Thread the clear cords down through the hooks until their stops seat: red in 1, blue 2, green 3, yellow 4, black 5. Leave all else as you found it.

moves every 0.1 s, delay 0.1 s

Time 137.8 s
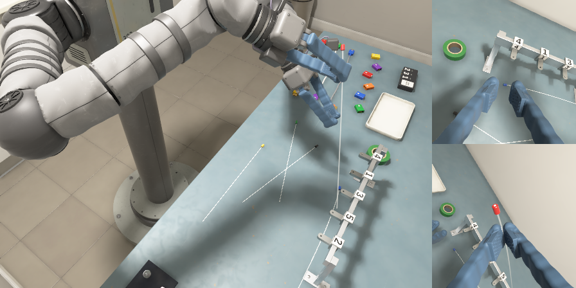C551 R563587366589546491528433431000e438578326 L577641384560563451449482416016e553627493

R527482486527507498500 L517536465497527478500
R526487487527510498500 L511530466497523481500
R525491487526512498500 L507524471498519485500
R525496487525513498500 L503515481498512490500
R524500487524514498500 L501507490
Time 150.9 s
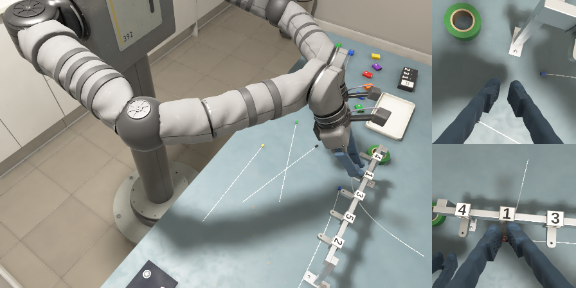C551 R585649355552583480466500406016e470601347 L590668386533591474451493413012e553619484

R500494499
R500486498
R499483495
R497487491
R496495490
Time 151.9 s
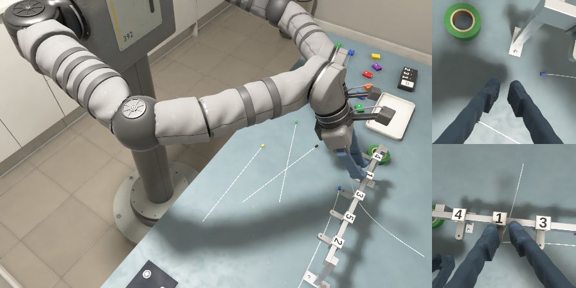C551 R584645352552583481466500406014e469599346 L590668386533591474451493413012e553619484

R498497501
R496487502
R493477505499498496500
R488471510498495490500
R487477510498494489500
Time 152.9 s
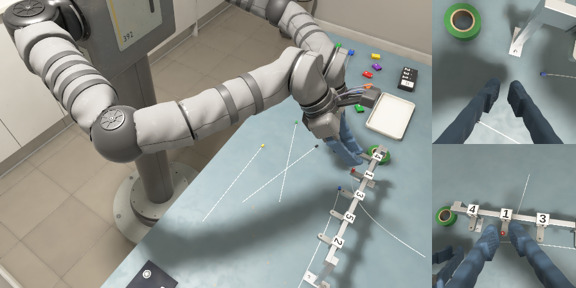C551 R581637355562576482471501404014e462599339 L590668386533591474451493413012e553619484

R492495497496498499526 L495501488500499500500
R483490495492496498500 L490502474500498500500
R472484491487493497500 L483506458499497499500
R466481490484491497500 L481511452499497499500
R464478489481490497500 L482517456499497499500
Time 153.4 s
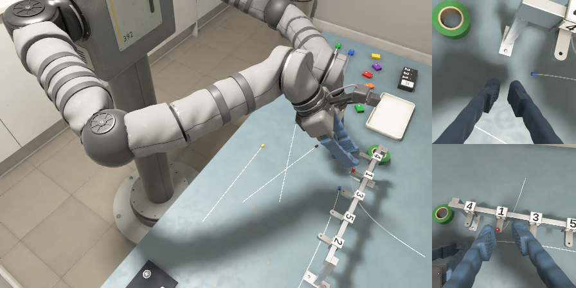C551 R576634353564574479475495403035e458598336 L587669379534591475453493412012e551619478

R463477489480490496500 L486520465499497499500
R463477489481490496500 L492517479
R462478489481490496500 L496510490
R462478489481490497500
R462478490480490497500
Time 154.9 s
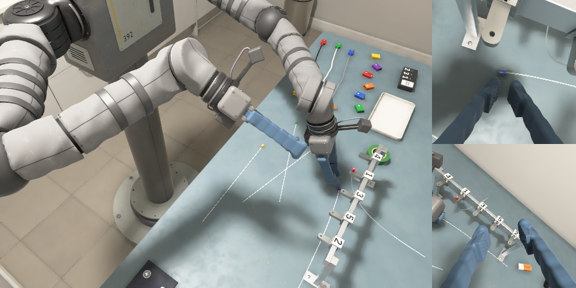C551 R541613344581546464500439421040e420593319 L582675366536590475456493411012e544620465

L509505496502501502500
L517509492503502505500
L521511489504502507500
L519511490503502507500
L513510494502501504500
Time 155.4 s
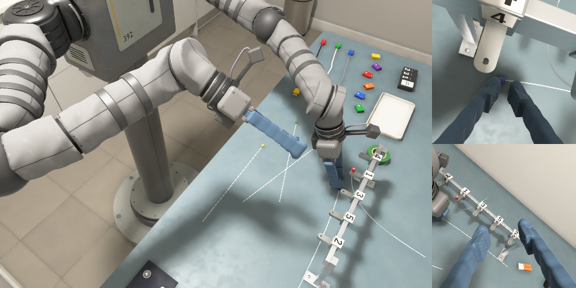C551 R541613344581546464500439421040e420593319 L586678364531592477455493411012e541618459

L507511497
L503510499
L501510500
L500510500
L500510500
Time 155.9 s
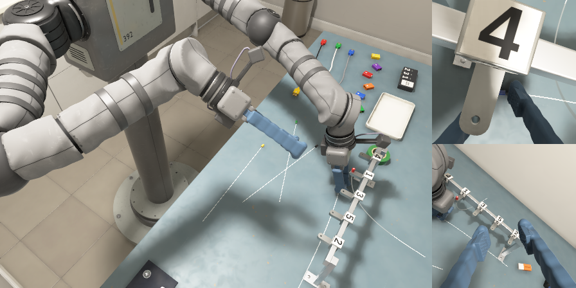C551 R541613344581546464500439421040e420593319 L589682363527594478454493411012e536616453

L500508500
hold
R501501500
hold
hold
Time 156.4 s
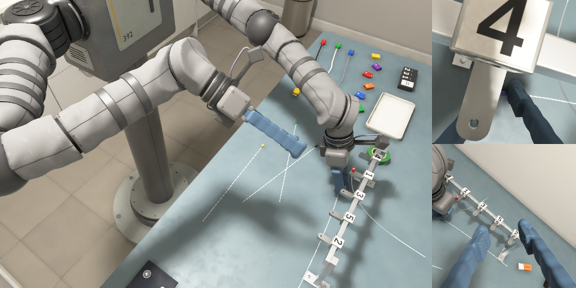C551 R541613344581546464500439421040e420593319 L589683363528594479454494411012e536617452

L500508500500500501496
hold
hold
hold
L499507499499500500500
L499507499499500500497
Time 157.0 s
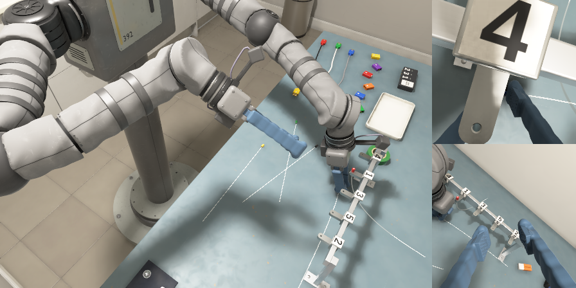C551 R541613344581546464500439421040e420593319 L589683363528594479454494411007e536616452

hold
hold
hold
hold
L495499501
L490490504
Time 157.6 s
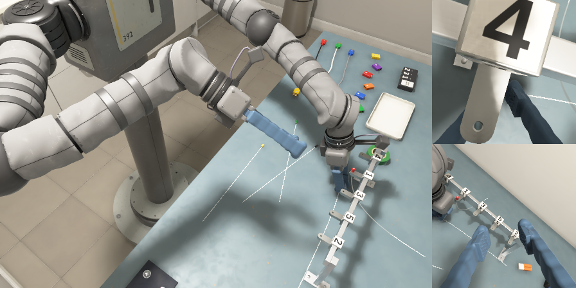C551 R541613344581546464500439421040e420593319 L589683363528594479454494411007e536617452

L479475511499499502500
L470459518498498502500
L465448519497496504500e527493536
R499500501499500500500 L464442517496495506500
R495499504494498502500 L466437514495494508500
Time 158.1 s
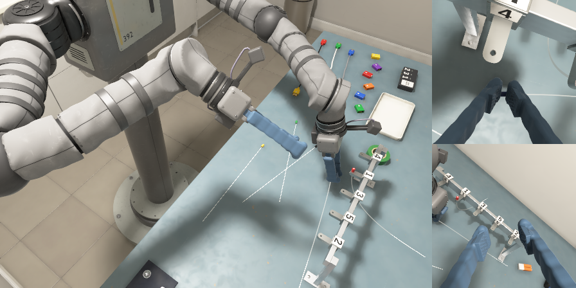C551 R541613344581546465500439421040e420593319 L581673367527594477456491411007e544618463

R491498509489496504500 L467436512495493510500
R486496514482494506500 L468434511495493510500
R482495517478493507500 L467434509495492510500
R480495519475492508500 L466434508495492509500
R480495520474492509500 L463435507495491509500
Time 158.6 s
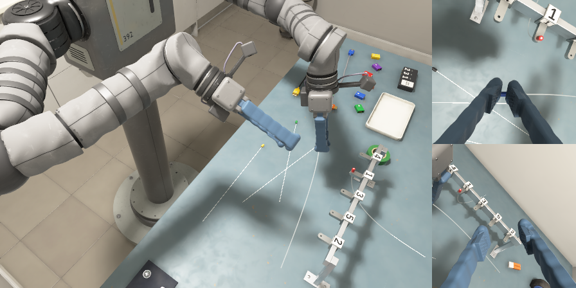C551 R537612348581544462508427432040e420592320 L567647372519594472466479408007e551609471

R480495520473491509500 L460438506495491508500
R482495521473491509500 L455442505496490507500
R487494519473491509500 L449448501497489506500
R494493517474492508500 L445456498498488504500
R500494513477493507500 L449466497500489502500
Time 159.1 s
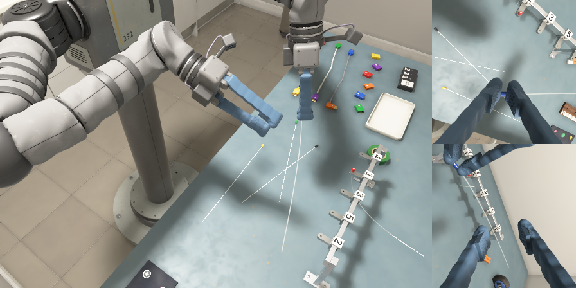C551 R530610356581538456525409466040e423588320 L551622375514593467481470407007e553593473

R503495511482494506500 L458476497500491501500
R503497506488496504500 L475486498
hold
L496498500
R500500500
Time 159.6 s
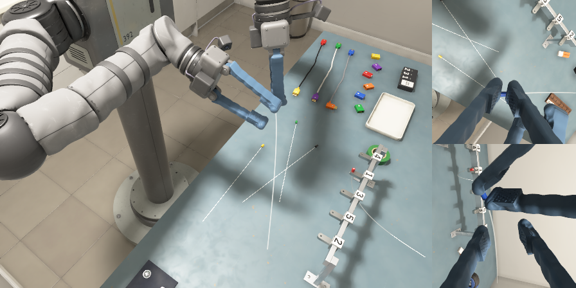C551 R530608360582534454534406491040e428585322 L535613374516593468493468405007e550581469

hold
hold
hold
hold
hold
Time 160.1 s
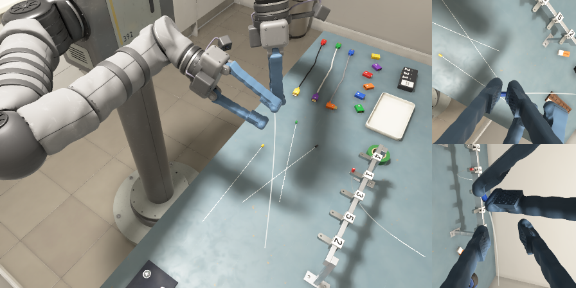C551 R530608360582534454534406492040e428585322 L535612374516593468493469405007e550581469

hold
hold
hold
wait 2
R504509503503501500500
R507517505505501500500
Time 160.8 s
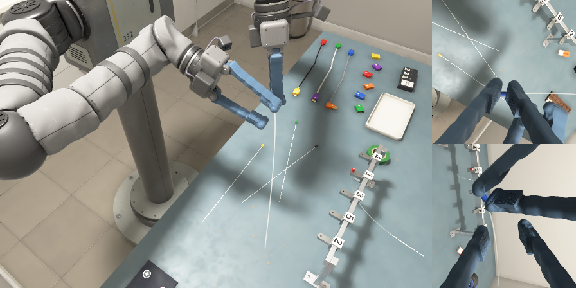C551 R530608360582534454534406491040e428585322 L535612374516593468493469405007e550581469

R511518505
R512513503
R509506501501500500500
hold
hold
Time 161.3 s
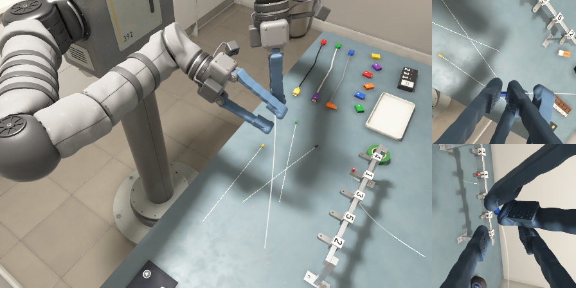C551 R534614361582536455534407487040e432588323 L535612374516593468493469405007e550581469

hold
R501500500500500500460
hold
hold
hold
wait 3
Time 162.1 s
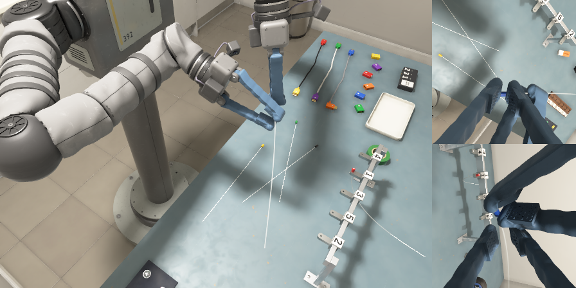C551 R534614361582536455534407487002e433588323 L535612374516593468493469405007e550581469

hold
hold
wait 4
L500500499500500500509
hold
hold
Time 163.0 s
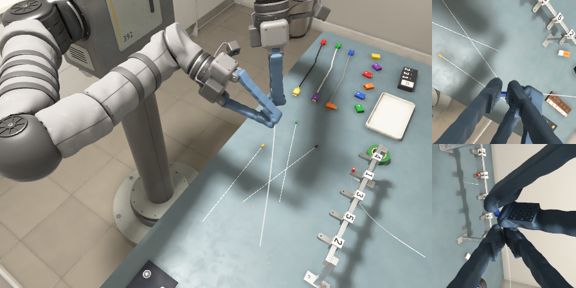C551 R534614361582536455534407487000e433588323 L535612374516593468493469405007e550581469

L500500500
hold
hold
R500499500
R503490495505501498500 L499494503
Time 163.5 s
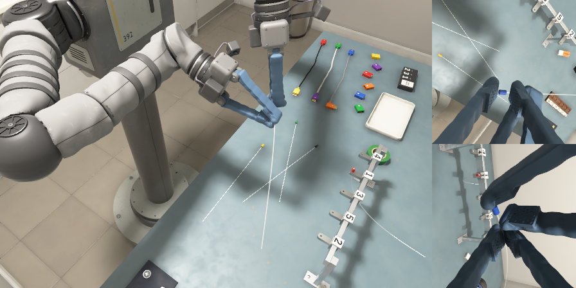C551 R534614361582536455534407487000e433588323 L535612374516593468493469405016e550581468

R507478487511502496500 L499487507500500499500
R511465479519503494500 L504482521499504495500
R514456473524502492500 L511483535498508490500
R516453471527500492500 L512489534498508490500
R517453470528497491500 L509495522498505493500
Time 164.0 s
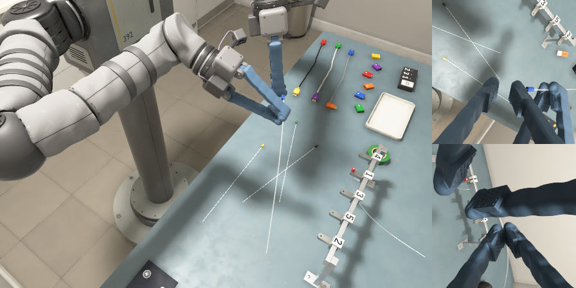C551 R537605356583539459528409470000e427584321 L536608379519592466488468406016e552578473

R517456470529495492500 L509510501498507490500
R517460470529494493500 L515524485496512484500e503539496
R517464470529495493500 L520537471495516478500e499558488
R517469469529497493500 L521544460494518477500
R516475468529501494500 L519546453494517477500
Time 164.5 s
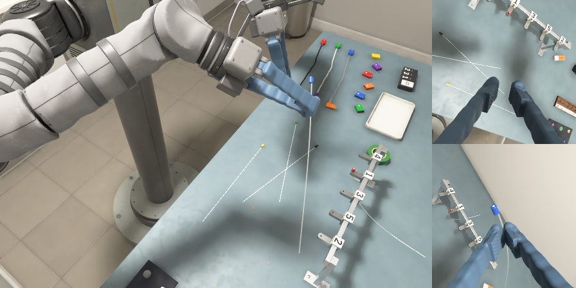C551 R544587344588543480522425437000e416582319 L542612380530586458469467411016e555588478

R516480469528505494500 L518547449494516478500
R516486470527509495500 L517547447494516478500
R516491470527512495500 L516547446493516478500
R515496471526514495500 L515546446493516478500
R515500471525516494500 L515546446493516477500
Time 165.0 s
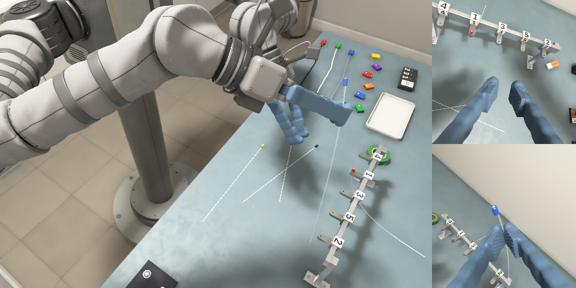C551 R551579331591541490511455412000e416583319 L549632360542571444441475423016e550612470

R514504472524517493500 L514545446493517476500
R514507472523516493500e507506501 L513544446493518476500
R512508476521514493500 L510539451493518478500
R510507480517510494500 L507533458494516480500
R506504487511506496500 L504521472495511486500
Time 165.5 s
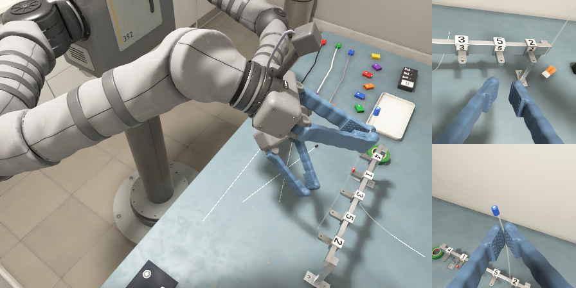C551 R557581320591538484488488401000e420585320 L555650338547552428420492441016e544623466

L502511485
L501504494498503497500
hold
hold
L500500500
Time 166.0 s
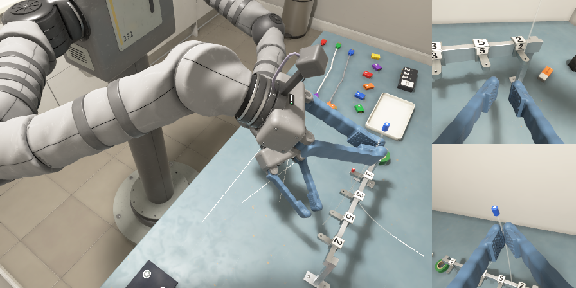C551 R558582316592536483483498402000e420587320 L556655331546543422414500450016e541625464

hold
hold
R500502496
R500503493
R499504491
